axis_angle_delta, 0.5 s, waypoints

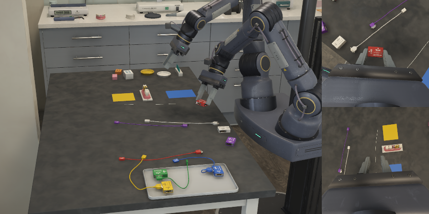R 446 -285 1004, 53 -10 -84, -19 -98 0, 31. L 346 -112 892, 51 25 -82, 39 -92 -3, 44. Camera 1091 1427 1616, -31 -86 -41, -94 34 1

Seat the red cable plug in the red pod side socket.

right position: 2.3 19.9 -4.3; rotation: 0.16 0.99 0.02 19.1
left position: 4.6 18.0 7.6; rotation: 0.44 0.14 -0.89 31.5; gripper: 3.4
